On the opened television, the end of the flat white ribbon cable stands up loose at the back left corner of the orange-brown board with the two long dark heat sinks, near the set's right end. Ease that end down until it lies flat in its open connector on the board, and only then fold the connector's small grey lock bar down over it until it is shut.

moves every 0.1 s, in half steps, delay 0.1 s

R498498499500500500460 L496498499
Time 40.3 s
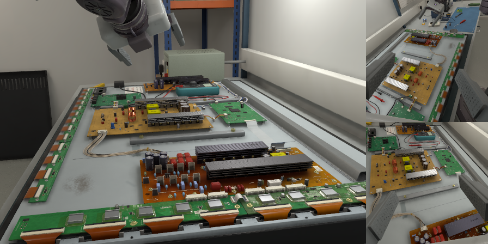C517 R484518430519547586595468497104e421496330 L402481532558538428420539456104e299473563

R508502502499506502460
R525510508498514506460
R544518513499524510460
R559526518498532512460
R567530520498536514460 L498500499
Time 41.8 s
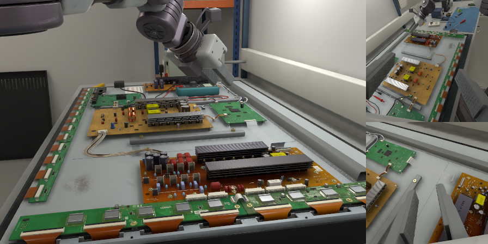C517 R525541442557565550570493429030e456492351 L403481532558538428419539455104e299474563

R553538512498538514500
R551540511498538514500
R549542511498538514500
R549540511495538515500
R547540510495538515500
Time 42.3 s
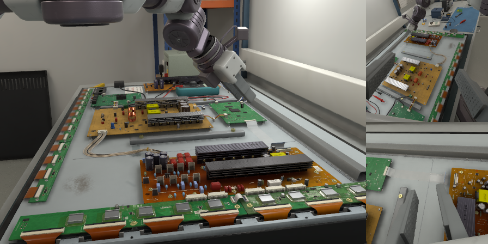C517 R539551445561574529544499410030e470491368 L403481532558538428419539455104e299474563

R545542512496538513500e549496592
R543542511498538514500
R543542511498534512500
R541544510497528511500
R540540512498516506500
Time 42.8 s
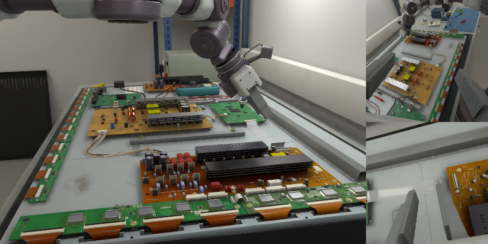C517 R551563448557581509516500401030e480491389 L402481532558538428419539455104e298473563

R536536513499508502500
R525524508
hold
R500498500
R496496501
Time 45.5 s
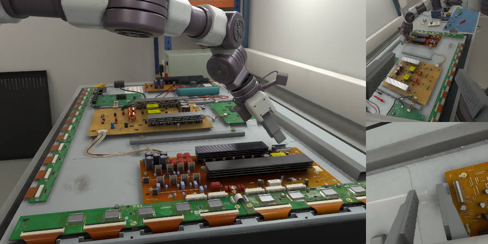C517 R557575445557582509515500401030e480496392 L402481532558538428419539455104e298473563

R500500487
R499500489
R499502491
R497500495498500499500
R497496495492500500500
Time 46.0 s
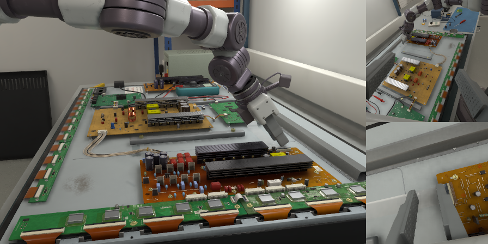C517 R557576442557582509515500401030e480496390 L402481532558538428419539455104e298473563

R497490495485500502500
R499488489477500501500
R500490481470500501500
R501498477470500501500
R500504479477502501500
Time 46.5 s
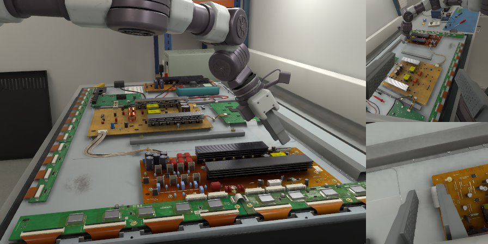C517 R557575439556583495516483403030e482495398 L403481532558538428419539455104e298473563

R500510487487502500500
R497512495
R497508497
hold
hold
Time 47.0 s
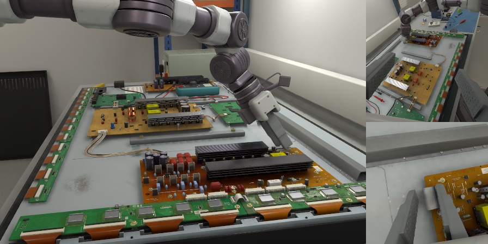C517 R558577437556582488515476404030e482496401 L402481532558538428419539455104e298473563

hold
R498500501e502494513
R497498503e502494513
R496498505
R496498507
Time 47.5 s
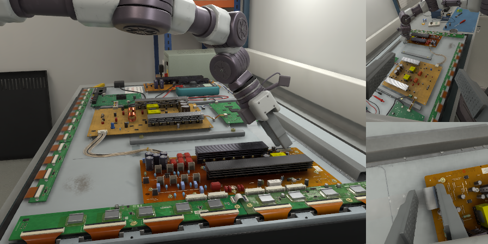C517 R558577438556582487515475404030e482495402 L402481532558538428419539455104e299473563

R495496509
R497496511
R497492510
R496490507
R498490501
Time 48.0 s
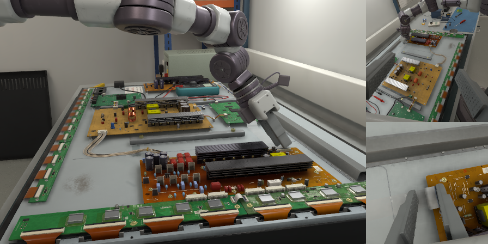C517 R558576439555582488515475404030e482495403 L402481532558538428419539455104e298473563

R497496495
R497502495
R497506497
R498504499
hold
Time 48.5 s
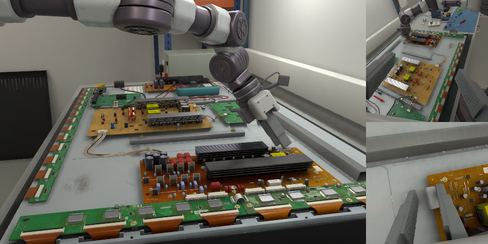C517 R558577438556582488515476404030e482495402 L402481532558538428419539456104e298473563

hold
hold
R498500499
R498502499
R498506499
R500512500
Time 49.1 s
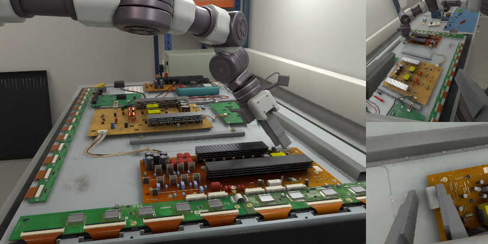C517 R558577438556582488515476404030e482495403 L402481532558538428419539456104e299473563

R500516500
R502520501
R502520501
hold
R501510498
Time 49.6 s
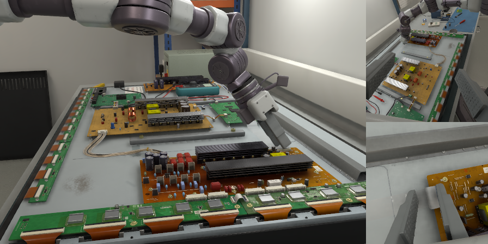C517 R558577438557581487514474404030e482496404 L401481532558538428420539455104e299473563

R499502498
R499500498
hold
hold
hold
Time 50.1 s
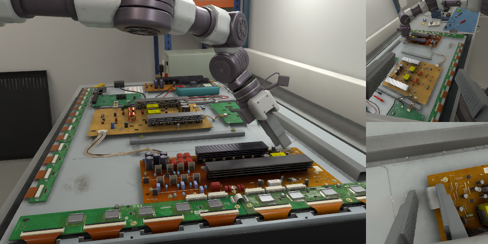C517 R558577439556582487515475404030e482495403 L402481532558538428419539455104e299473563

hold
R497488497502500501500
R492474498506500500540
R484450497515498498540
R476428497521498498540
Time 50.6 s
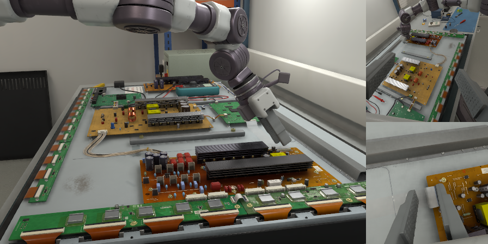C517 R557573438556583492515480403036e482494398 L403481532558538428419539455104e299473563

R465408491525500499540
R459398492528500498540
R451396489523500499540
R449402491515500500540
R452420492508500500533
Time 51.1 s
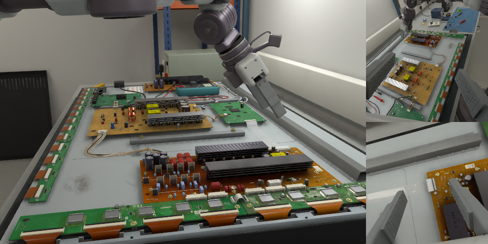C517 R547549436557582508515499401080e476488379 L402481531558538428419539456104e298473563

R464444493
R478470495
hold
R496498499
hold
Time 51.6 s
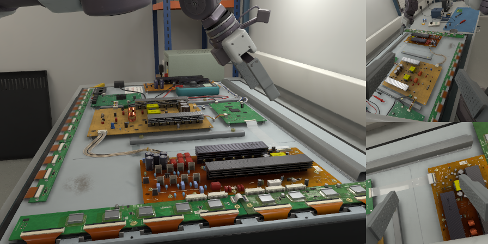C517 R542542435557582509515500401104e475487377 L403481532558538428419539455104e299473563

hold
hold
hold
hold
hold
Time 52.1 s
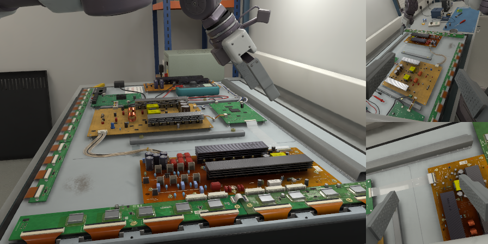C517 R542542435556582509515500401104e475487377 L402481532558538428419539456104e299473563

hold
hold
hold
hold
hold
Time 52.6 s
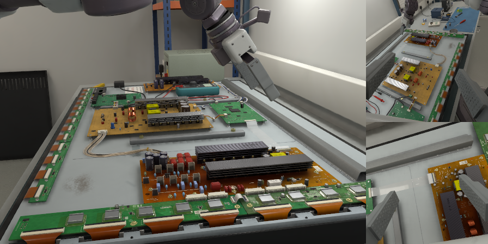C517 R542542435556582509515500401104e475487377 L403481532558538428419539455104e299473563

done
